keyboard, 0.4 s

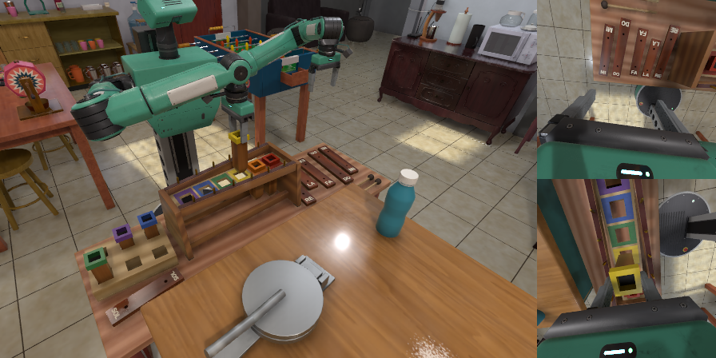R -87 465 814, 0 100 0, -62 0 78, 48. L 225 421 1148, 0 100 0, -83 0 -55, 110. Base. Camera 800, 1 62 79, 100 -2 0

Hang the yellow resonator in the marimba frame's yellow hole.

R> f19 w1 x8
